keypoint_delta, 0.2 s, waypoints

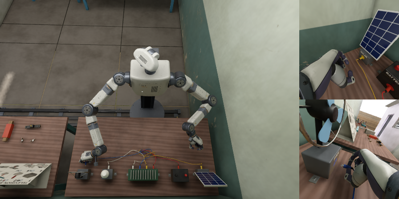R -474 1486 92, -24 90 -37, -97 -24 5, 1, tips 18 35 106, 21 55 108, 6 46 62, -10 43 55, -22 43 50. L 410 1371 184, -11 82 -56, -98 0 19, 11, tips 17 -28 106, 18 -66 108, 7 -43 74, -10 -40 66, -22 -39 59. Base. Camera 1518, 3 91 41, 100 -4 0

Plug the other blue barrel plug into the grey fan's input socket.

R501498493494500504502502504t501510495i500489494m500500500r499500499l500500500 L500500500496500500505500499t500500500i500500500m500500500l500500500 B500500500
